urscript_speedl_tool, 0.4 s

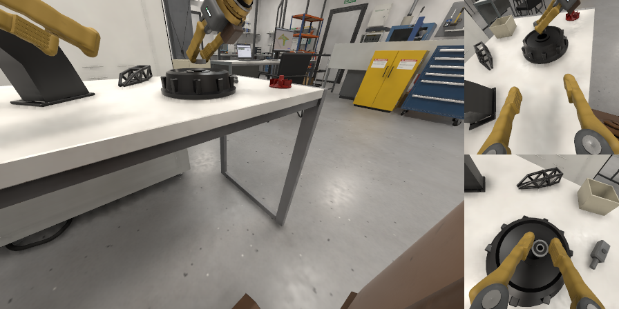R -82 0 462, -62 62 48, 61 0 79, 28. L -212 -14 238, 34 53 78, 92 0 -40, 76. Camera 838, 1 54 84, 100 -1 0

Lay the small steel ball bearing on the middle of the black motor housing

speedl(in_tool([-0.030, -0.002, 0.022, 0.00, 0.00, 0.00]), a=5) # right
rq_move(206) # right
speedl(in_tool([0.000, 0.000, 0.000, 0.00, 0.00, 0.00]), a=5) # left
rq_move(62) # left
